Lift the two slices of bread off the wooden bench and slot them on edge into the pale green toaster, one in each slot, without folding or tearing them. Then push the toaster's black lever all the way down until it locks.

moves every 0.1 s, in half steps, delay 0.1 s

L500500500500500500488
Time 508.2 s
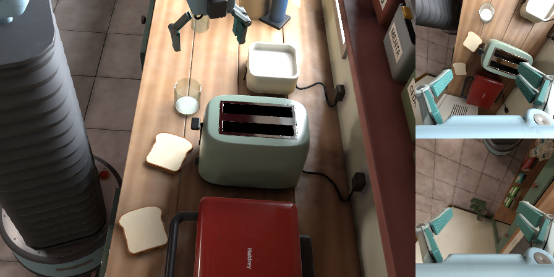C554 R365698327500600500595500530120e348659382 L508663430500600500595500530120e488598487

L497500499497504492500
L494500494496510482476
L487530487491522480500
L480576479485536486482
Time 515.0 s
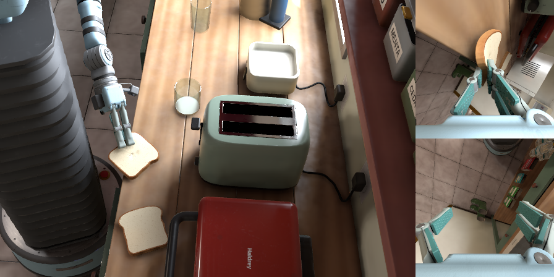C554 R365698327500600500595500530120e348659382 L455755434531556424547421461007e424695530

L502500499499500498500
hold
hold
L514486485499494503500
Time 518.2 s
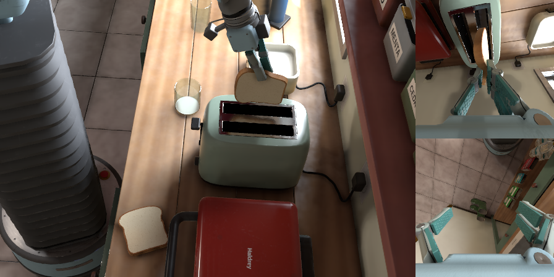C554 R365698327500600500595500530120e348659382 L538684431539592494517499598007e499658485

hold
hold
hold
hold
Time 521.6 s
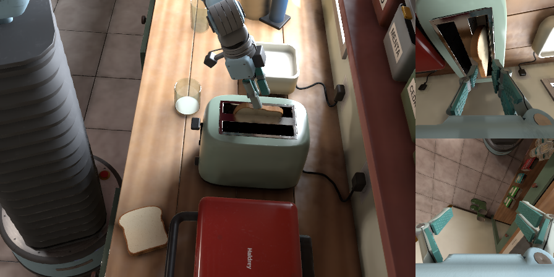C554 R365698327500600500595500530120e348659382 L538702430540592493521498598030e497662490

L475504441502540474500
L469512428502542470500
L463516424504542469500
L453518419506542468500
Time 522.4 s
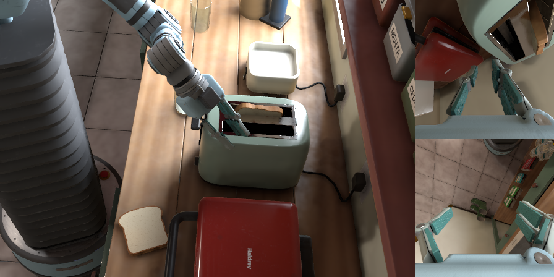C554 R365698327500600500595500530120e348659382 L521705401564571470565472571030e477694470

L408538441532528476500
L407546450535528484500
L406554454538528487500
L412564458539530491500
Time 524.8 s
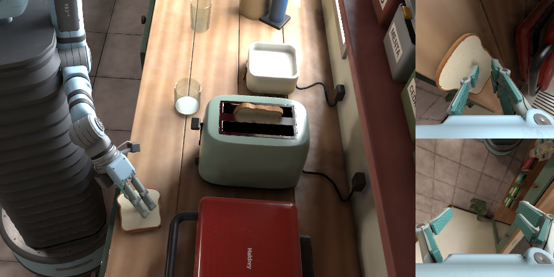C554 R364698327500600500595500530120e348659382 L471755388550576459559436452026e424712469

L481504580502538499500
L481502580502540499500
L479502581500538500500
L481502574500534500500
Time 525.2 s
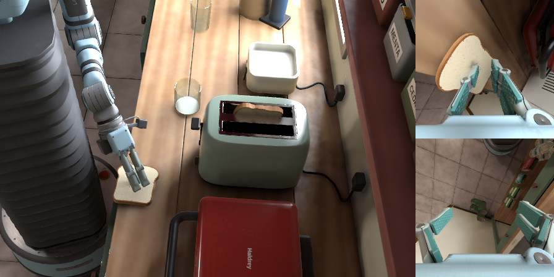C554 R364698327500600500595500530120e348659382 L466755406536576446542435436026e429712494

L483502563501530502500
L490502537501518502500
hold
hold
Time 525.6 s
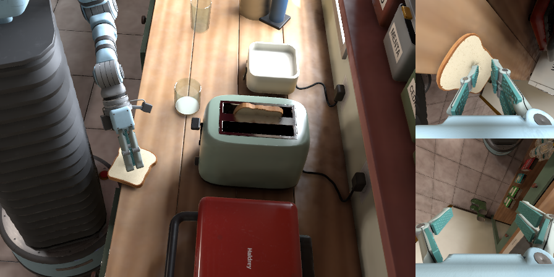C554 R365697327500600500595500530120e348659382 L463755418524576440529435429026e436706511

hold
L493482504496498501500
L483466512491494505500
L470472519484488510500
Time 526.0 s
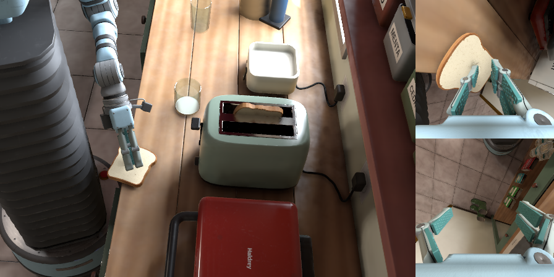C554 R364698327500600500595500530120e348659382 L462754419524576439529435430027e436706513

L458484525477482512515
L452490527473480514500
L454498526474478515526
L471520520474478515500
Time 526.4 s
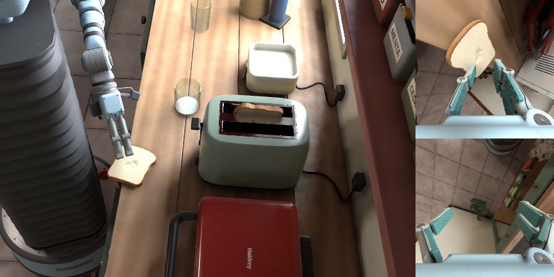C554 R365698327500600500595500530120e348659382 L454749424526568431542428445042e425702521

L490542514472480516515
L510550503475484515500
L525546493481486513505
L538528481486488509500
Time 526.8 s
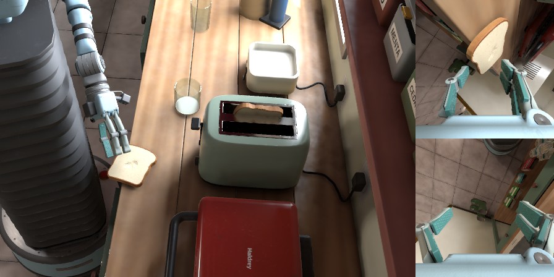C554 R364698327500600500595500530120e348659382 L451757426530556423557425467065e418700523

L538510474491492505500
L518494485
L494484502500498500469
L487480506
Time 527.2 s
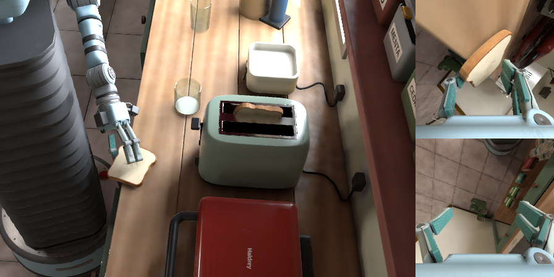C554 R365698327500600500595500530120e348659382 L457760422531552420563426476069e424703520

L491482505500500500460
L498488501500500500460
L501494497500500500472
hold
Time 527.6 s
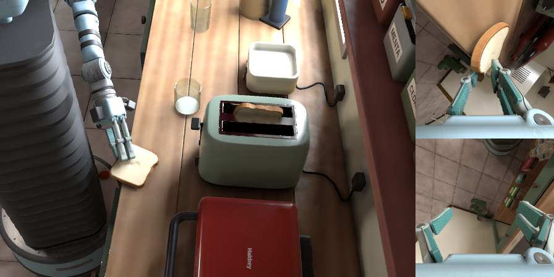C554 R364698327500600500595500530120e348659382 L455756423532552421563426477016e422701522

hold
hold
hold
L508478493501494504500
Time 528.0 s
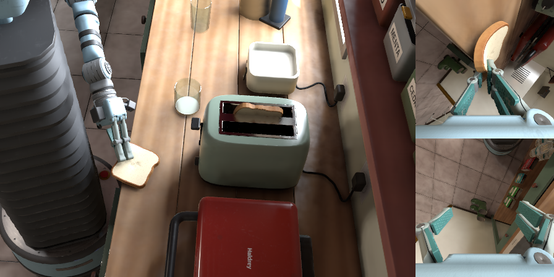C554 R365698327500600500595500530120e348659382 L455756423532552421563426477007e422701521

L518454483501486508500
L528428471498478511500
L539412459496470512500
L548404456495464510500
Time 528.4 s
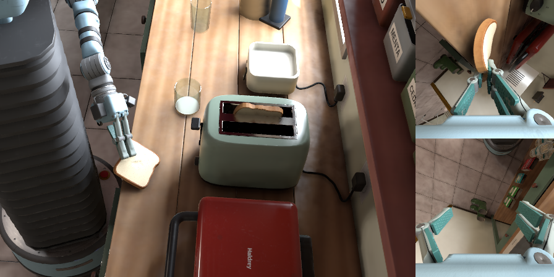C554 R365698327500600500595500530120e348659382 L459747420536554424569429483007e423702520

L553404458492460509500
L557406463488458508500
L562406470486454509500
L561412475483452512500
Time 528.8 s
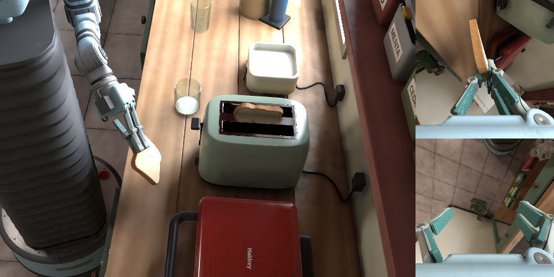C554 R364698327500600500595500530120e348659382 L470726411551554433576436507007e426709506

L561420479479450513500
L557426482477452514500
L556432483478454516500
L553438482476456517500
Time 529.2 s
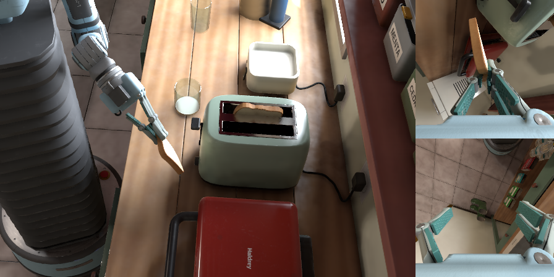C554 R365698327500600500595500530120e348659382 L483709406567552447574448542007e433713485

L555442481475456519500
L562446483475458519500
L571448484473460520500
L583454490476460521500
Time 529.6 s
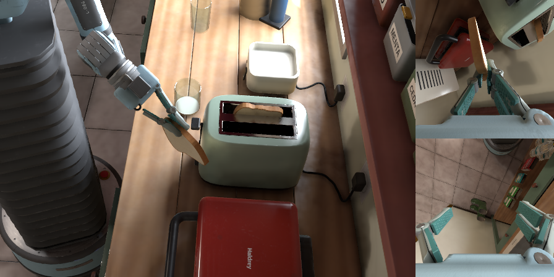C554 R364698327500600500595500530120e348659382 L495697402574554460562468571007e448709467

L596464501481460524500
L606474519483460525500
L606482538488462525500
L600490557492466526500
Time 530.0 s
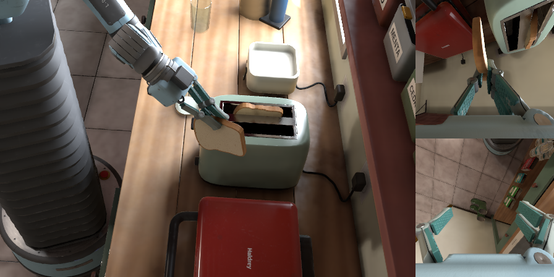C554 R365698327500600500595500530120e348659382 L515689402574562473541491591007e472695461

L588494567495468527500
L566494562496472525500
L545494550496480518500
L520496527498490507500
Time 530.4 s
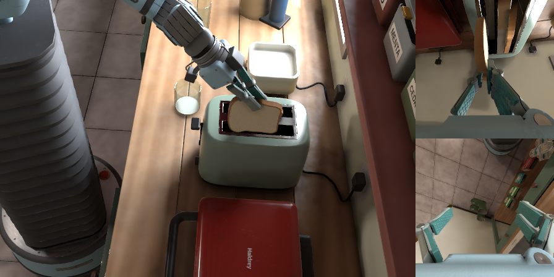C554 R365698327500600500595500530120e348659382 L535688415565575487518501598007e490678472

L504498507501496502500
hold
L497500499
hold
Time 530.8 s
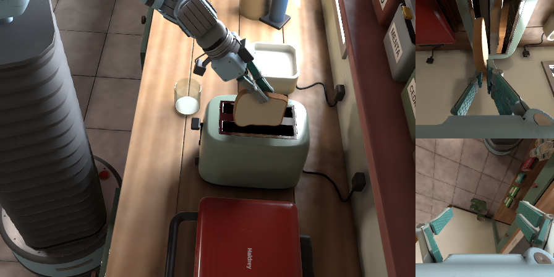C554 R365698327500600500595500530120e348659382 L537687418562578490513503599007e493674474

hold
hold
L501510502499508498500
L501524502500514500500
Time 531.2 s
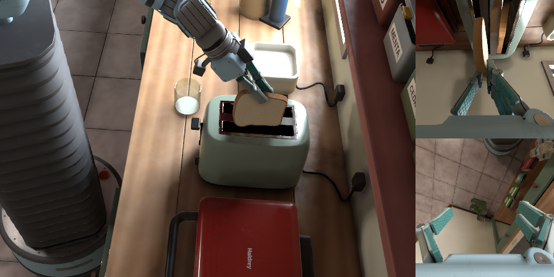C554 R365698327500600500595500530120e348659382 L537687418562578490513503599007e492674475

L499534503498510501500
L499538503
L500542500
L499546498
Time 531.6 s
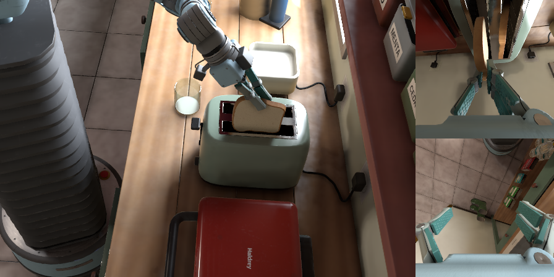C554 R365698327500600500595500530120e348659382 L537694419562577485520503598007e493674482

L497550497
L497548497
L499540498
L499528498
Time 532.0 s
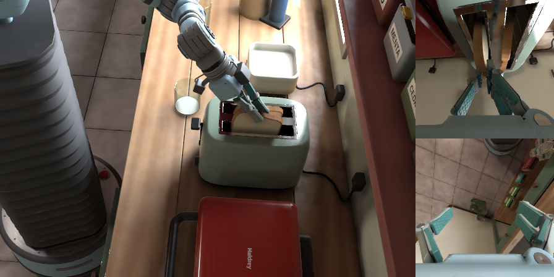C554 R365698327500600500595500530120e348659382 L537705418562577485520503598007e490679483

L497514499
hold
hold
hold
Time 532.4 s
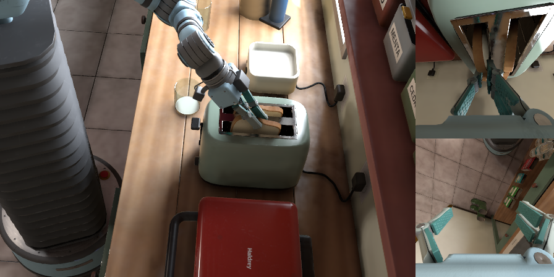C554 R365698327500600500595500530120e348659382 L537709418562577485520503598007e489681483

hold
L500500500500500500519
hold
hold
hold
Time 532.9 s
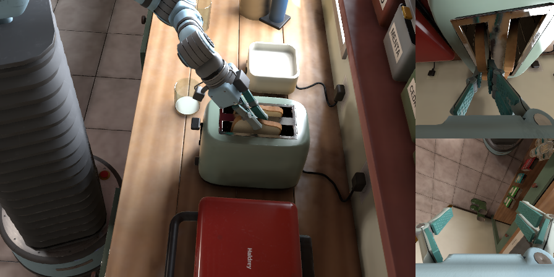C554 R365698327500600500595500530120e348659382 L537709418562577485520503598016e489681483

hold
hold
hold
hold
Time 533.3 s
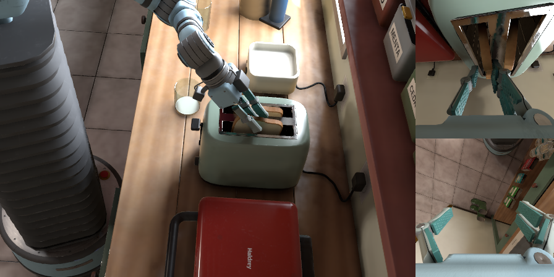C554 R365698327500600500595500530120e348659382 L537709418562577485520503598026e489681483

hold
hold
L497472503500500500504
L493450504
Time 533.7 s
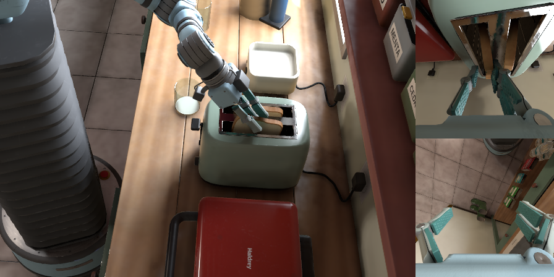C554 R365698327500600500595500530120e348659382 L537709418562577485520503598026e489681483

L491454503499500490497
L491466503499498477500
L487484505494498464500
L479496505491498455500
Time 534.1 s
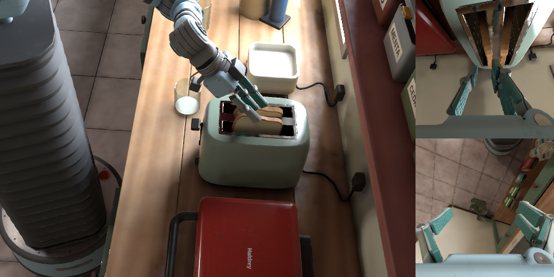C554 R365698327500600500595500530120e348659382 L535700419568572485520502598026e490679484

L468502505489500455500
L457504504488500460500
L446506508490496463500
L437506513492492469500
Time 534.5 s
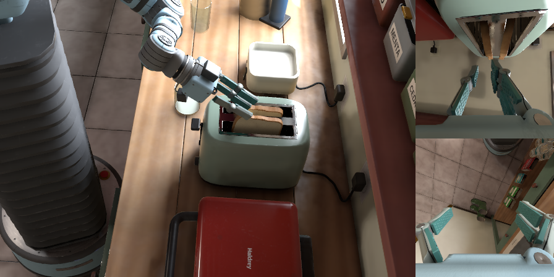C554 R365698327500600500595500530120e348659382 L529700419587546480521504598026e479692488

L426510519495488474500
L416516520499484479488
L408534517504482488500
L407552513507484496474
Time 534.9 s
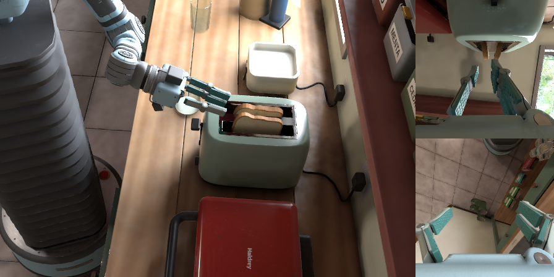C554 R365698327500600500595500530120e348659382 L513702423595528486514504599026e451709486

L430556505506492500500
L458552502
L484532501
L496512501501500502500
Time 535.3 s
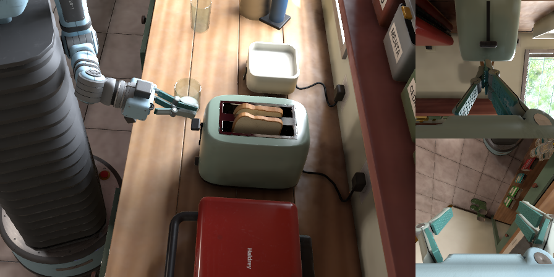C554 R364698327500600500595500530120e348659382 L498713425596527494506500600000e425713484

hold
hold
L500512500
L500526500
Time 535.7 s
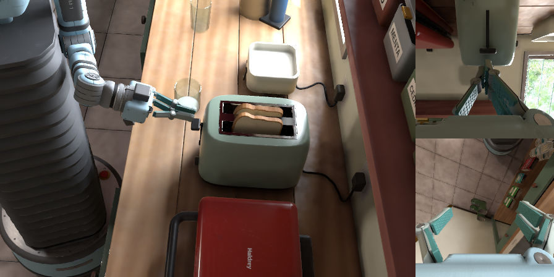C554 R365698327500600500595500530120e348659382 L498715425596527494506500600000e424713484

L500538500
L501546502
L503556501
L509556501
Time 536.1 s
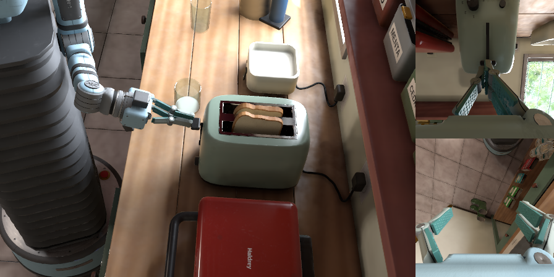C554 R364698327500600500595500530120e348659382 L497721425596526494506500600000e424713485

L513558500
L516556499
L516550499
L517542500
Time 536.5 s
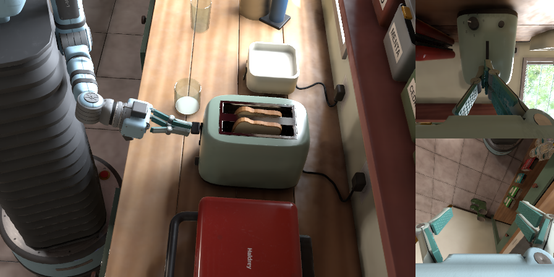C554 R363698327500600500595500530120e348659382 L496730425597525494506500600000e423713485

L517538500
L519534500
L519528500
hold
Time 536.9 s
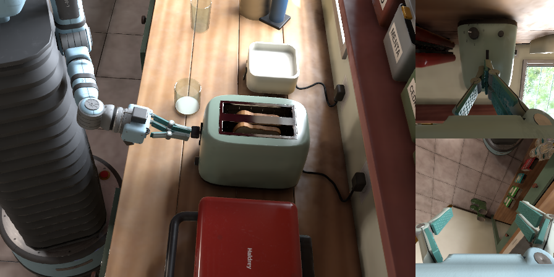C554 R363698327501600500595500530120e348659382 L495735425597524494507500600000e423713485

hold
hold
hold
hold
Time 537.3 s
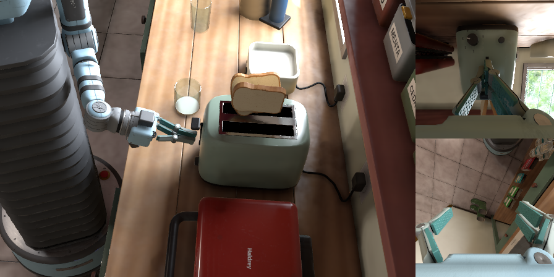C554 R366698327499600500595501530120e348659382 L499738425596527494506500600000e425713485

R492500501 L482482502500500500510
L476470504500500500533
L474462511
L474460517500500500540
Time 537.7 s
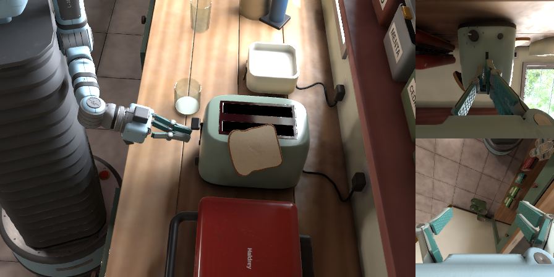C554 R364698327500600500595500530120e348659382 L495734425596528494507500600010e422713486

R501498502 L483474512500500500529
hold
L498498501
hold
